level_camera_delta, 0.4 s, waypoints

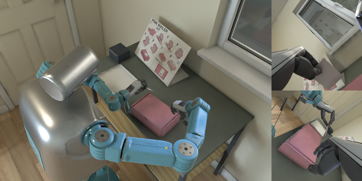R 223 1040 769, 7 99 12, -62 -5 78, 35, tips 15 22 124, 21 71 125, 4 72 125. L 50 995 935, 60 57 56, -42 82 -39, 0, tips 15 -42 122, 18 -51 124, 5 -51 124. Base. Camera 1173, 0 74 67, 100 0 0

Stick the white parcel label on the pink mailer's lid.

R500500500500500500501t500500500i500500500m500500501 L572499396500498500500t504480491i502516492m500508496 B500500500
